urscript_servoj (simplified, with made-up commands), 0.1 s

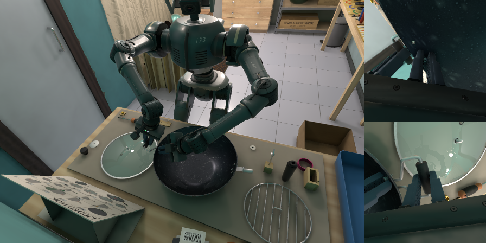R joints 105 -3 -125 63 -69 83 -123, 529 -48 110, 0 -32 -95, 1 -95 32, 17. L joints 83 31 -104 73 -32 46 146, 542 23 92, -2 -81 -58, 68 41 -60, 8. Torso joints 350. Base. Camera 951 367 748, -63 -35 -69, -39 91 -10
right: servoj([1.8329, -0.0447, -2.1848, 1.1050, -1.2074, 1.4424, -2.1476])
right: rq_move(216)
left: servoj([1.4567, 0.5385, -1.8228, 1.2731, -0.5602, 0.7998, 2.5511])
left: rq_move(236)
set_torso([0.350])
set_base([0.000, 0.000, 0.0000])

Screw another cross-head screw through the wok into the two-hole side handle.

right: servoj([1.8333, -0.0443, -2.1818, 1.1054, -1.2062, 1.4387, -2.1487])
right: rq_move(255)
left: servoj([1.4552, 0.5428, -1.8192, 1.2875, -0.5878, 0.7825, 2.5009])
left: rq_move(239)
